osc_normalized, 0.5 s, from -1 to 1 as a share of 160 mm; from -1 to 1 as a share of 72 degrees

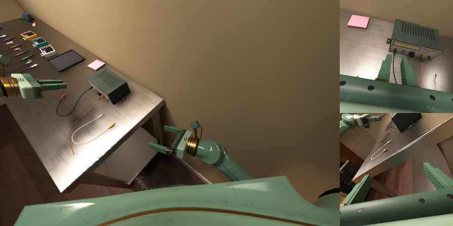R 343 12 873, 46 87 -19, 75 -50 -43, 110. L 575 414 976, 60 -60 -54, -71 -71 0, 20. Head -6 57. Camera 142 -7 1345, 55 -6 -84, -10 -100 0

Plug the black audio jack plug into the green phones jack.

done
